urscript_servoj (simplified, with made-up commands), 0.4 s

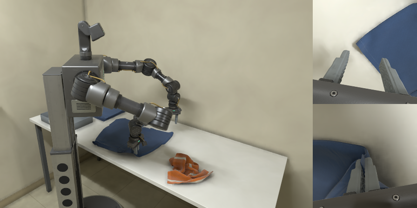R joints 70 12 -118 116 -54 -37 47, 325 -48 40, 7 23 -97, -67 -71 -21, 3. L joints 88 15 -123 66 -58 12 61, 613 211 111, 0 -1 -100, -99 -11 0, 54. Torso joints 850. Base. Camera 224 -1280 850, 16 92 -36, 99 -16 4
right: servoj([1.2236, 0.2117, -2.0587, 2.0257, -0.9425, -0.6498, 0.8241])
right: rq_move(247)
left: servoj([1.5443, 0.2611, -2.1487, 1.1512, -1.0156, 0.2094, 1.0694])
left: rq_move(129)
set_torso([0.850])
set_base([0.000, 0.000, 0.0000])

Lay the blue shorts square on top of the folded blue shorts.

right: servoj([1.2239, 0.2114, -2.0585, 2.0251, -0.9429, -0.6484, 0.8241])
right: rq_move(255)
left: servoj([1.5032, 0.2688, -2.1472, 1.1682, -0.9907, 0.1665, 1.0759])
set_base([0.000, 0.000, 0.0006])
